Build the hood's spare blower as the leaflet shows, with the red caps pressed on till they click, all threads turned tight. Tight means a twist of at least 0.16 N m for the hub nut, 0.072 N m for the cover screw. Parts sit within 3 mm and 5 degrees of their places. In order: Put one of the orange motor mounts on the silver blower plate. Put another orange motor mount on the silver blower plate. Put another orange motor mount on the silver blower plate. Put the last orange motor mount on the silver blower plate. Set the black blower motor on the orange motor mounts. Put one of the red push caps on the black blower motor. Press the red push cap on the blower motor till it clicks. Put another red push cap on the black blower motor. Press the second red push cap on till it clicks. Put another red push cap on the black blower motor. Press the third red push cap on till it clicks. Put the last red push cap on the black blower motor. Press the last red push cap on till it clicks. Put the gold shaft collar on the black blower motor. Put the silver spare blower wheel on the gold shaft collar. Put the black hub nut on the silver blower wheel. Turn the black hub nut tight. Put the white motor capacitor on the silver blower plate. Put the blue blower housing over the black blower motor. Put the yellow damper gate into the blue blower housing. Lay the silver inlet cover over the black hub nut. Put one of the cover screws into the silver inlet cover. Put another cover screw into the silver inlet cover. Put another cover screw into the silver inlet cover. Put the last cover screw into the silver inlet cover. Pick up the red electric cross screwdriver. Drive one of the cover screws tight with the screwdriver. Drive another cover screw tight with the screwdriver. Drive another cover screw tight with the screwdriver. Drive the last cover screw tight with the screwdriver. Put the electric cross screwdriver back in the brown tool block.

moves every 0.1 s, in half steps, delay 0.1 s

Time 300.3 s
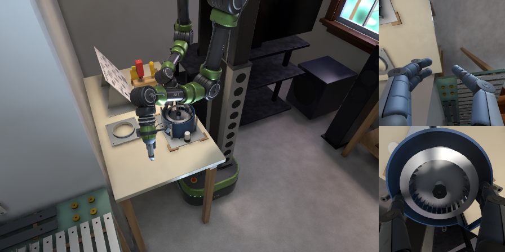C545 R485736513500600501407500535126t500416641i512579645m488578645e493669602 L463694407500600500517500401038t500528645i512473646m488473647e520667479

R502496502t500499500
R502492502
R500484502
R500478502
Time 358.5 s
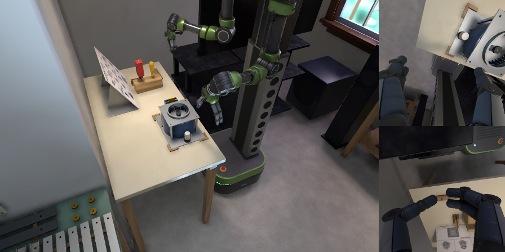C545 R470721666499600500536500407015t500484630i512515631m488515631e555669616 L525706478499600500435499576126t500575646i512426646m488426647e597669522

L491506495
hold
hold
hold
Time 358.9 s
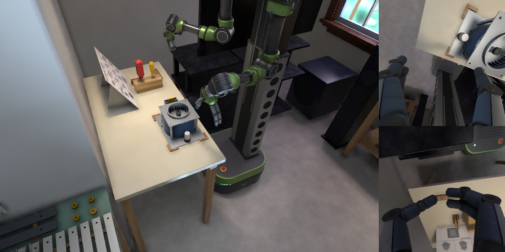C545 R468721664500600500536500407015t500484630i512515631m488515631e555669616 L523707477500600501435500576126t500575646i512426646m488426647e597669521

hold
hold
hold
hold
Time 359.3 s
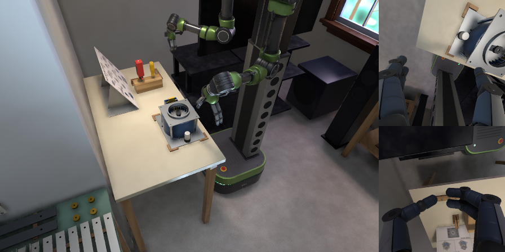C545 R470721665500600500536500407015t500484630i512515631m488515631e556669616 L524706477500600500435500576126t500575646i512426646m488426647e597669522

hold
hold
hold
R499508494500496500500
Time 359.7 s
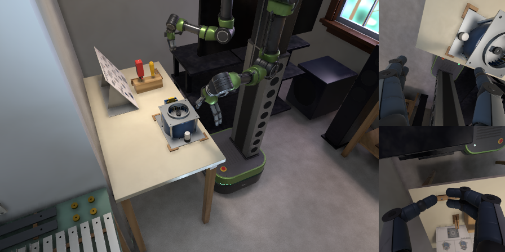C545 R469721665500600500536500407015t500484630i512515631m488515631e555669616 L524707477500600500435500576126t500575646i512426646m488426647e597669522

R490516487500492500500
R476534471500482500500
R464548458500474500500
R454564444500464500500
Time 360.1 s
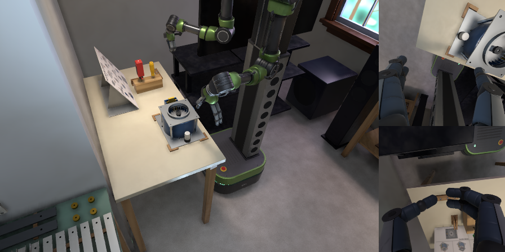C545 R468723663500600500540500408015t500484630i512515631m488515631e555669617 L524707477500600500435500576126t500575646i512426646m488426647e597669522

R445572435500460502500
R442578429500456502500
R440582427498454502500
R440582427498454502500
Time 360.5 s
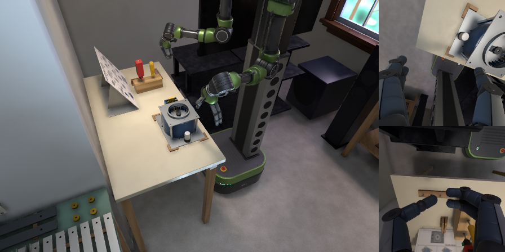C545 R459733654500600500557500418015t500484630i512515631m488515631e553669618 L524707477500600500435500576126t500575646i512426646m488426647e597669522

R442582429498456502500
R450582440498462502500
R461582453500470502500
R476568471
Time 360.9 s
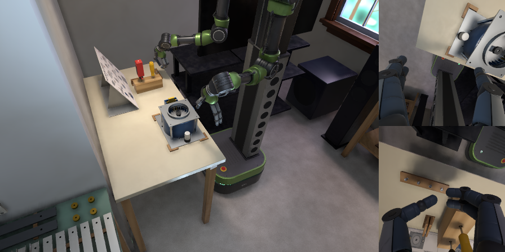C545 R450746643500600500575500434015t500484630i512515631m488515631e546669620 L524707477500600500435500576126t500575646i512426646m488426647e597669522

R490552485500490500500
R497530494
hold
hold
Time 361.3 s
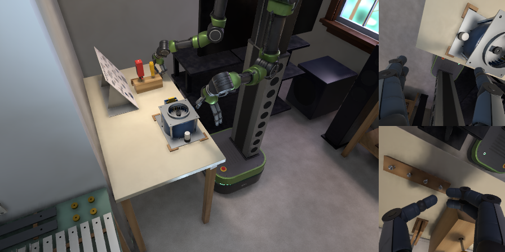C545 R447755639500600500581500441015t500484630i512515631m488515631e541669620 L524707477500600500435500576126t500575646i512426646m488426647e597669522

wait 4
R500502502
hold
hold
hold
R500512500498500498500
R498522500495500495500
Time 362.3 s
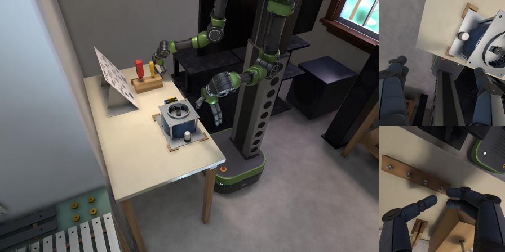C545 R447756639500600500581500441015t500484630i512515631m488515631e541669620 L524707477500600500435500576126t500575646i512426646m488426647e597669522

R496534503493500493500
R496538503
R498536502
R500530500498500498500
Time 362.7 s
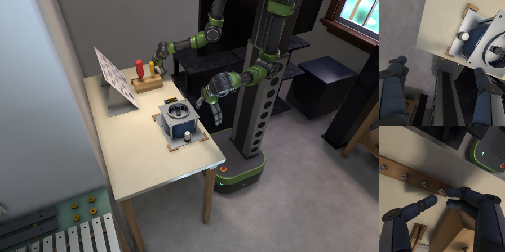C545 R446760639503600497581496441015t500484630i512515631m488515631e537669621 L524707477500600500435500576126t500575646i512426646m488426647e597669522

R502520500
hold
hold
hold
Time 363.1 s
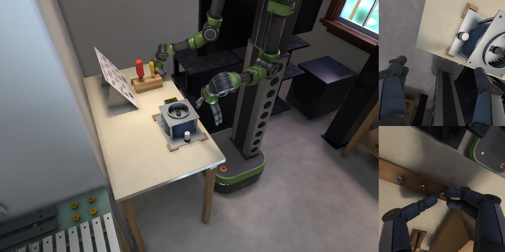C545 R446764639504600496581495441014t500484629i512515631m488515631e534668621 L524707477500600500435500576126t500575646i512426646m488426647e597669522

hold
Rt500505500i500495500m500495500
hold
Rt500505500i500495500m500495500
Rt500504501i500495500m500495500
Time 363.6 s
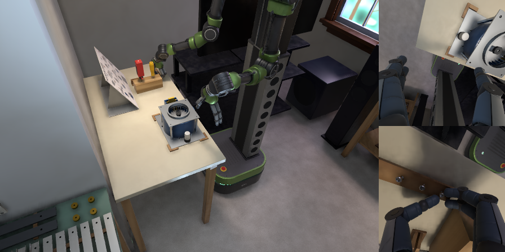C545 R446764639504600496581495441006t500488629i512512631m488511631e534668621 L524707477500600500435500576126t500575646i512426646m488426647e597669522

Rt500504501i500495500m500495500
Rt500500501i500499499m500497499
Rt500500499m500500499
hold
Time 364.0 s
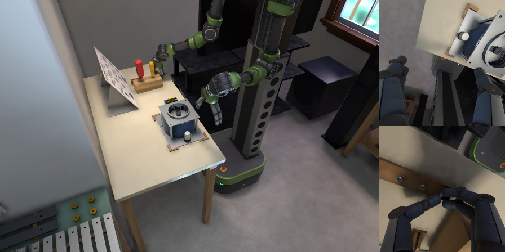C545 R446764639504600496581495441001t500490630i512510631m488506630e534668621 L524707477500600500435500576126t500575646i512426646m488426647e597669522

hold
Ri500498499
hold
R502504500
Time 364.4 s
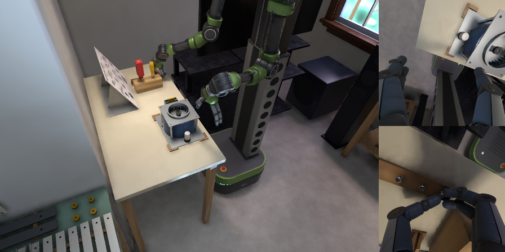C545 R446764639504600496581495441002t500490629i512510631m488507630e534668621 L524707477500600500435500576126t500575646i512426646m488426647e597669522

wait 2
R502506500
hold
R502504500
R502500500
R502496500
R502494500
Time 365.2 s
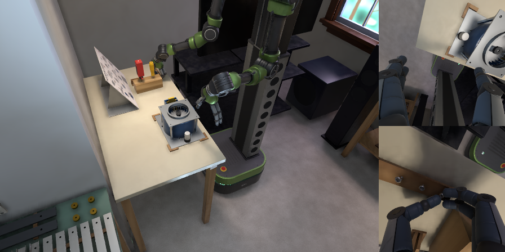C545 R446764639504600496581495441002t500490629i512510631m488507630e534668621 L524707477500600500435500576126t500575646i512426646m488426647e597669522

R502492502
hold
hold
R500500500
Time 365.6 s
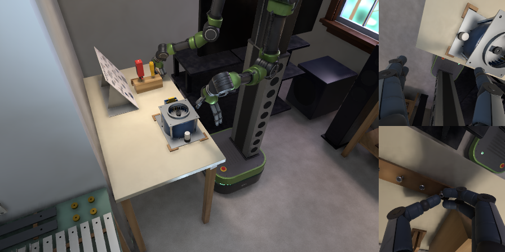C545 R446763639504600496581495441002t500490629i512510631m488507630e535669621 L524707477500600500435500576126t500575646i512426646m488426647e597669522

hold
hold
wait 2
R502488500
R502474500
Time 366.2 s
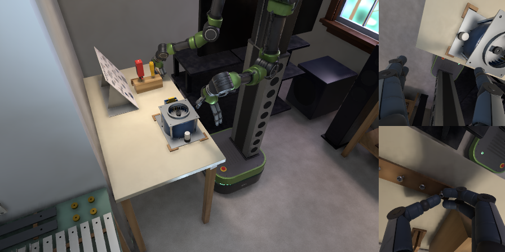C545 R446763639504600496581495441002t500490629i512510631m488507630e535668621 L524707477500600500435500576126t500575646i512426646m488426647e597669522

R502458500
R502448500
R505432493
R510418485500498500500
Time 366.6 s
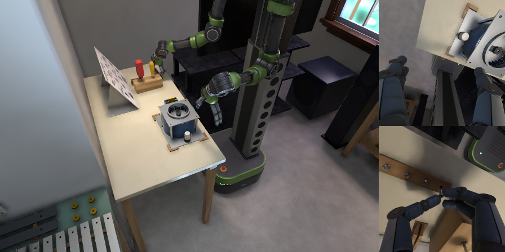C545 R446756639504600496581495441002t500490629i512510631m488507630e537669621 L524707477500600500435500576126t500575646i512426646m488426647e597669522

R518400467500496500500
R528388450500494500500
R534378437500494500500
R537376428500494500500
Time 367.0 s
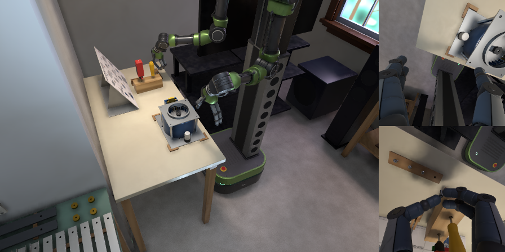C545 R448740634504600497582495443002t500490629i512510631m488508630e545669620 L524707477500600500435500576126t500575646i512426646m488426647e597669522

R543384417500492500500
R548398407500490498500
R554420392500488498500
R559440381500488498500
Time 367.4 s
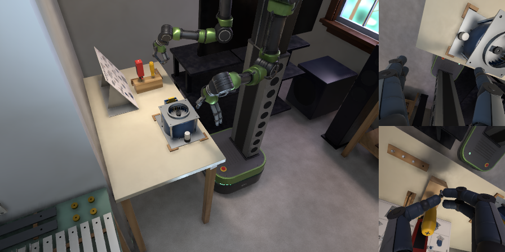C545 R455722621503600498584496446002t500490629i512510631m488508630e553669619 L524707477500600500435500576126t500575646i512426646m488426647e597669522

R563464370500488498500
R567482368500488500500
R566494364498488500500
R566500364498486500500
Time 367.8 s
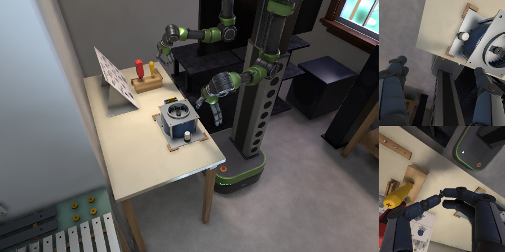C545 R465716601504600498588496452002t500490629i512510631m488508630e558669622 L524707477500600500435500576126t500575646i512426646m488426647e597669522

R566502364498486498500
R566504364500486498500
R566504364500486498500
R568506362500486498500
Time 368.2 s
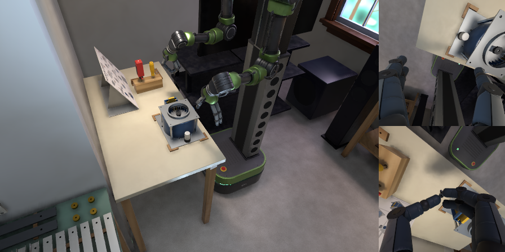C545 R475716580504600499591496459002t500490629i512510631m488508630e557669625 L524707477500600500435500576126t500575646i512426646m488426647e597669522

R566508362498488500500
R568514362498488500500
R566524364498488500500
R565536368500486498500
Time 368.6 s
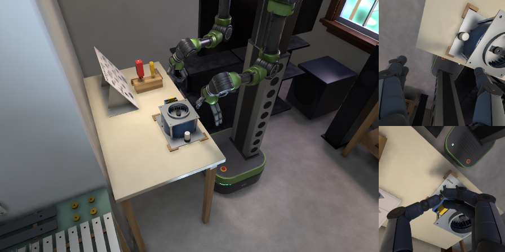C545 R485717558504600499594496465002t500490629i512510631m488508630e551669623 L524707477500600500435500576126t500575646i512426646m488426647e597669522

R557550383500488498500
R547560403500490498500
R532560435
R519552463
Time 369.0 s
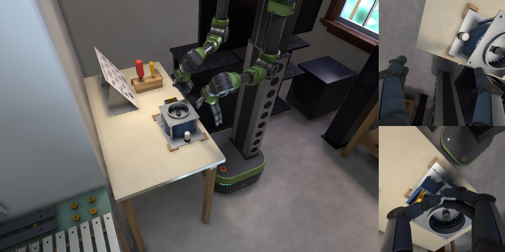C545 R494724540504600500596496471002t500490629i512510631m488508630e546669614 L524707477500600500435500576126t500575646i512426646m488426647e597669522

R508536485
hold
hold
hold
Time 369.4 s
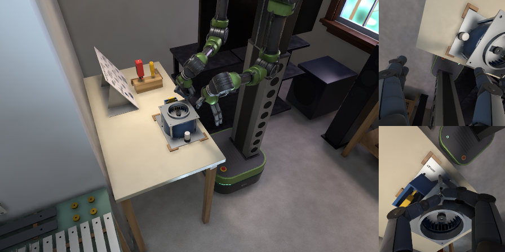C545 R495730537505600500596495472002t500490629i512510631m488508630e545669611 L524707477500600500435500576126t500575646i512426646m488426647e597669522

hold
R502506500498500500500
R502508500
R502510500498500502500
hold
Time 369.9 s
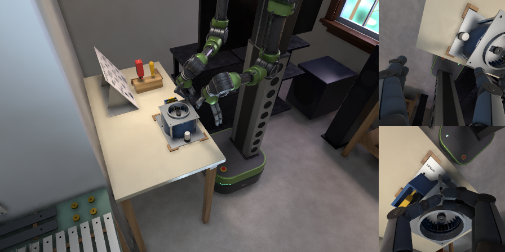C545 R495730536505600499596495472002t500490629i512510631m488508630e545669611 L524707477500600501435500576126t500575646i512426646m488426647e597669522

R502504502
hold
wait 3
R500504502
R500508500498500500500
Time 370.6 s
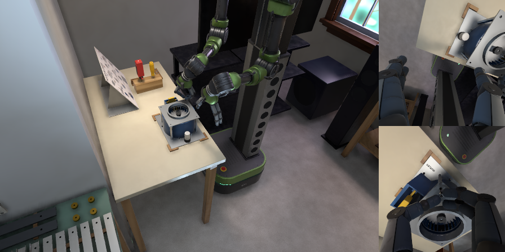C545 R495731536504600499596496472002t500490629i512510631m488508630e545669611 L524707477500600501435500576126t500575646i512426646m488426647e597669522

R500512500
R500514500
R502514502
R502512502
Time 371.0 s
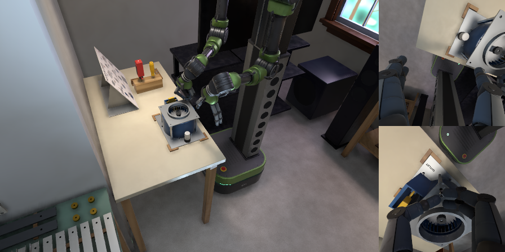C545 R495732536504600498596496472002t500490629i512510631m488508630e545669611 L524707477500600501435500576126t500575646i512426646m488426647e597669522

R500510502
R500508502
R498508502
R500508502
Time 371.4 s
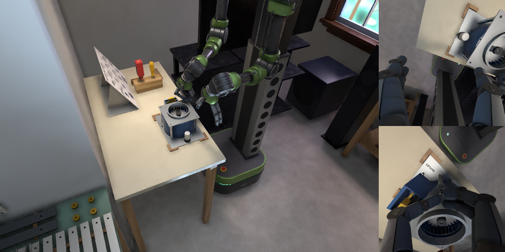C545 R495734536504600498596496472002t500490629i512510631m488508630e545669611 L524707477500600501435500576126t500575646i512426646m488426647e597669522

R500508502
R502508502
hold
hold
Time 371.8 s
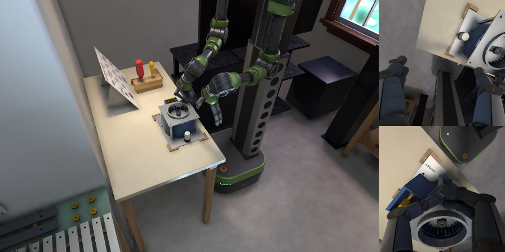C545 R495735536504600498596496472002t500490629i512510631m488508630e545669611 L524707477500600501435500576126t500575646i512426646m488426647e597669522

hold
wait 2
Rt500501499i500499500
Rt500501500
Rt500499500i500501500m500501500
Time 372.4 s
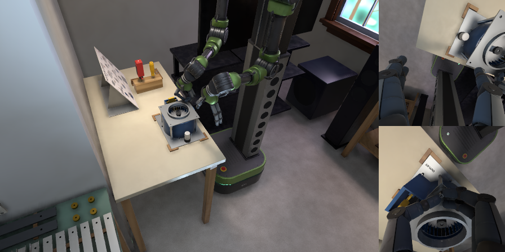C545 R495735536504600498596496472002t500490629i512510631m488508630e545669611 L524707477500600501435500576126t500575646i512426646m488426647e597669522

Rt500497500i500502500m500503500
Rt500496500i500504500m500504500
Rt500495500i500505500m500505500
Rm500505500
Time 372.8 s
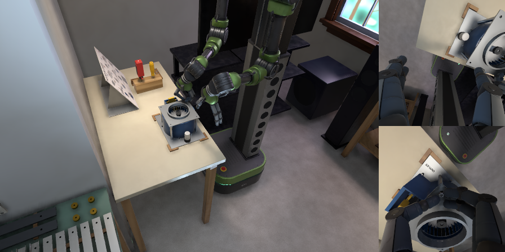C545 R495735536504600498596496472007t500487629i512512631m488510630e545669611 L524707477500600501435500576126t500575646i512426646m488426647e597669522

hold
hold
Ri500500499
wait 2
R500490502 L505502493500496500500
